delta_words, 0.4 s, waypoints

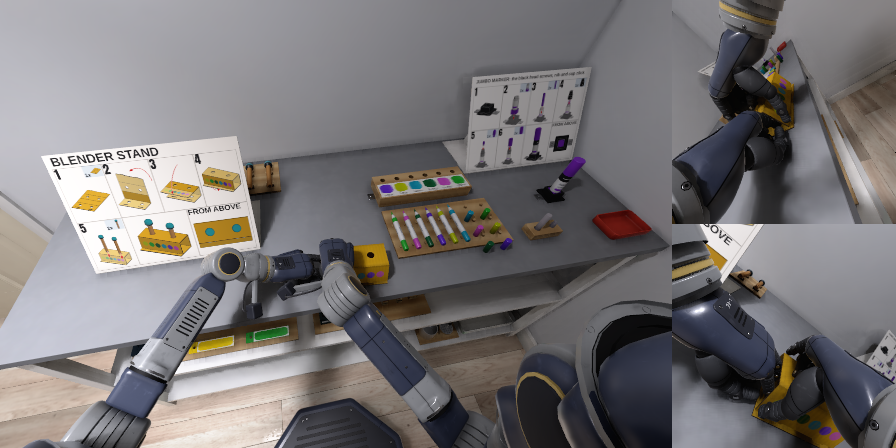R -17 607 363, -3 96 29, -9 -29 95, 62, tips 22 -3 124, 15 104 124, 6 44 74, -10 40 66, -21 39 60. L -68 654 329, 24 97 10, -90 25 -35, 0, tips 27 -76 98, 19 -111 122, 5 -40 64, -13 -113 119, -21 -38 54. Base. Head -11 51. Camera 647, 0 78 63, 100 0 0

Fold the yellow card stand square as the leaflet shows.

R left 1 away 4 tipaway 0 close 15t503509501i500500500m500499499r500500500l500500500 L right 2 down 9 near 5 tipnear 1 cw 1 tipleft 3t500500500i503516505m500500500r498502502l500500500 B500500500 E499500
